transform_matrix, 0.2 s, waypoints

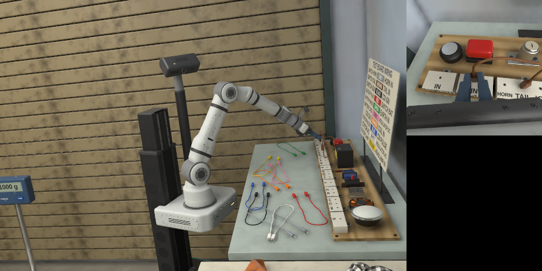R 485 548 900, 65 40 -65, 52 -85 -1, 11. Base. Camera 1146 -1566 1534, -53 81 -25, 85 51 -12
matrix: 0.555 0.522 0.648 0.485 0.333 -0.853 0.403 0.548 0.763 -0.008 -0.647 0.900; gripper: 0.011
base: 0.000 0.000 0.000

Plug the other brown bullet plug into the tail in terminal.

matrix: 0.555 0.522 0.648 0.489 0.333 -0.853 0.402 0.550 0.763 -0.007 -0.647 0.897; gripper: 0.000
